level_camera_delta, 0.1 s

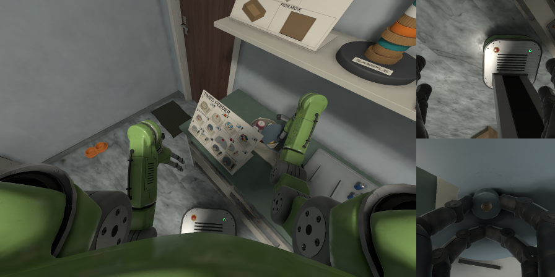R 415 648 407, 0 100 -1, 54 1 84, 24, tips 19 -19 146, 18 21 147, -18 4 141, -18 -5 142. L -195 608 236, 0 100 0, 100 0 -6, 126, tips 18 74 147, 18 -74 147, -18 -74 147, -18 74 147. Base. Camera 788, 0 85 53, 100 0 0

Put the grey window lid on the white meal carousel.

R477498548502518500485t500528486i500459477m500476485r500524485 L500500500500500500500 B500500500
